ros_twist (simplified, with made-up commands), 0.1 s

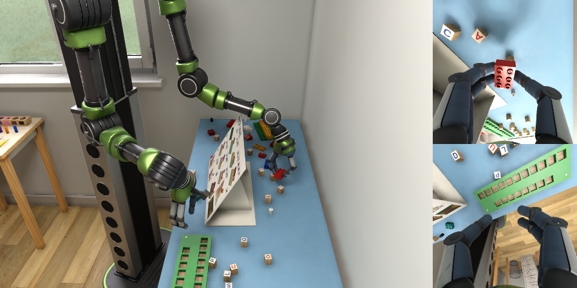R 358 -266 957, 0 0 -100, 0 -100 0, 43, tips 0 -31 145, 12 30 147, -12 30 147. L 523 221 834, -3 -11 -99, 97 -24 0, 25, tips 0 21 143, 12 -21 146, -12 -21 146. Base. Camera 783 -926 1693, -37 77 -53, 91 41 -3

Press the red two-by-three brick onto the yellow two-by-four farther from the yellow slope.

right_twist: {linear: {x: 0.000, y: 0.000, z: 0.000}, angular: {x: 0.00, y: 0.00, z: 0.00}}
right_gripper: {position: 0.044}
right_thumb: {thumb_x: 0.000, thumb_y: 0.000, thumb_z: 0.000}
right_index: {index_x: 0.000, index_y: 0.000, index_z: 0.000}
right_middle: {middle_x: 0.000, middle_y: 0.000, middle_z: 0.000}
left_twist: {linear: {x: -0.110, y: 0.204, z: 0.034}, angular: {x: 0.08, y: -0.02, z: 0.24}}
left_gripper: {position: 0.010}
left_thumb: {thumb_x: 0.000, thumb_y: 0.000, thumb_z: 0.000}
left_index: {index_x: 0.000, index_y: 0.000, index_z: 0.000}
left_middle: {middle_x: 0.000, middle_y: 0.000, middle_z: 0.000}
cmd_vel: {linear: {x: 0.000, y: 0.000}, angular: {z: 0.00}}
